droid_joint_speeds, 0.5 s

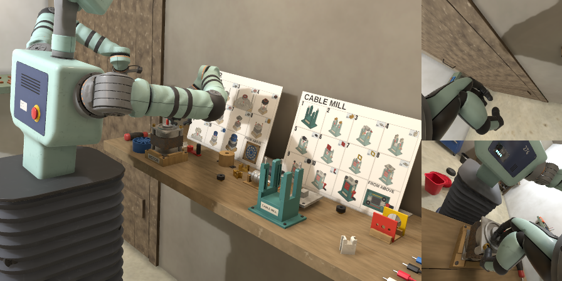R joints 81 28 -57 72 -111 123 49, 455 -20 130, 0 0 -100, -87 50 0, 9, tips 14 24 91, 15 55 92, 5 37 62. L joints 119 86 -124 116 -139 87 -92, 482 402 153, 0 0 -100, -55 -83 0, 9, tips 15 -24 91, 14 -55 92, 5 -36 62. Torso joints 252. Base. Camera -533 -1280 612, 64 70 -32, 75 -66 6

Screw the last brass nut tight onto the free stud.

[0.80, -0.32, -1.21, -0.27, -0.02, 0.54, -2.55, 0.88, 0.000, 0.000, 0.000, 0.000, 0.000, 0.000, 0.000, 0.000, 0.000, 0.00, 0.00, 0.00, 0.00, 0.00, 0.01, 0.00, 0.89, 0.000, 0.000, 0.000, 0.000, 0.000, 0.000, 0.000, 0.000, 0.000, 0.000, 0.000, 0.000, 0.000]
